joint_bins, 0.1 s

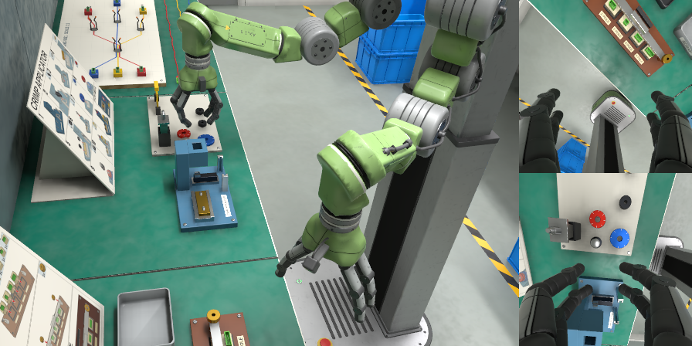R joints -3 -15 62 62 127 139 -55, 486 -176 926, 1 1 -100, -100 -7 -1, 50, tips 18 -37 147, 18 28 147, -18 28 147, -18 -28 147. L joints 41 -20 84 50 119 149 -152, 386 461 997, 0 0 -100, 65 -76 0, 126, tips 18 74 147, 18 -74 147, -18 -74 147, -18 74 147. Torso joints 778. Base. Camera 682 970 1681, -24 -74 -62, -96 26 7

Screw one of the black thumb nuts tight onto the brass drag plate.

140 124 124 131 134 119 119 72 128 130 128 128 128 128 128 128 128 128 128 128 128 128 128 128 128 128 128 255 128 128 128 128 128 128 128 128 128 128 128 128 128 128 128 128
